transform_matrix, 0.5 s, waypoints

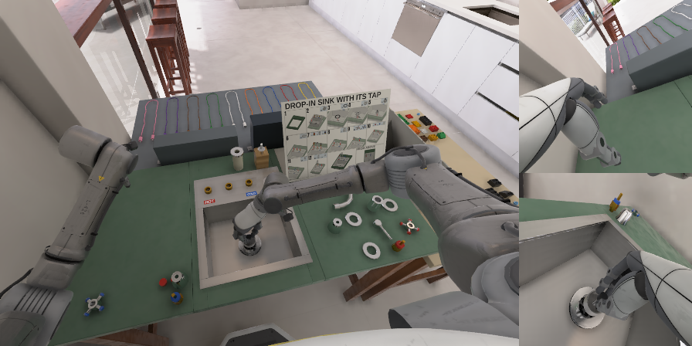R 472 -50 804, 0 0 -100, -27 96 0, 9, tips 16 35 134, 26 59 136, 7 62 135, -11 47 60. L 681 305 1003, 0 0 -100, -94 -33 0, 91, tips 10 2 133, 26 -105 135, 7 -105 135, -11 -43 71. Base. Head -12 50. Camera 132 -15 1560, 63 -13 -77, -21 -98 0
right matrix: -0.963 -0.268 -0.002 0.472 -0.268 0.963 -0.001 -0.050 0.002 -0.001 -1.000 0.804; gripper: 0.009; thumb: 0.016 0.035 0.134; index: 0.026 0.059 0.136; middle: 0.007 0.062 0.135; ring: -0.011 0.047 0.060
left matrix: 0.330 -0.944 -0.002 0.681 -0.944 -0.330 -0.003 0.305 0.003 0.003 -1.000 1.003; gripper: 0.091; thumb: 0.010 0.002 0.133; index: 0.026 -0.105 0.135; middle: 0.007 -0.105 0.135; ring: -0.011 -0.043 0.071
base: 0.000 0.000 0.000
head: -0.210 0.872

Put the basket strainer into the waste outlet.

right matrix: -0.965 -0.264 -0.002 0.471 -0.264 0.965 -0.002 -0.052 0.002 -0.001 -1.000 0.776; gripper: 0.000; thumb: 0.017 0.048 0.131; index: 0.024 0.052 0.133; middle: 0.006 0.055 0.132
left matrix: 0.330 -0.944 -0.002 0.681 -0.944 -0.330 -0.002 0.305 0.002 0.003 -1.000 1.003; middle: 0.007 -0.106 0.135
base: 0.001 0.000 -0.001
head: -0.212 0.870
